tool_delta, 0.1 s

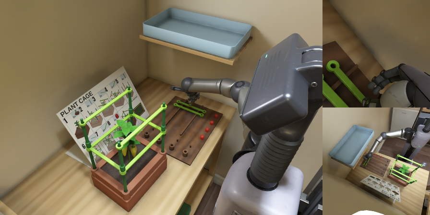R 179 841 1036, 0 100 0, 53 0 85, 16, tips 13 25 104, 20 53 105, 6 54 105, -8 33 55. Base. Camera 1657, 1 65 76, 100 -1 0

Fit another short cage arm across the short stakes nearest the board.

R501500504500500500499t500499500i500500500m500500500r500500500
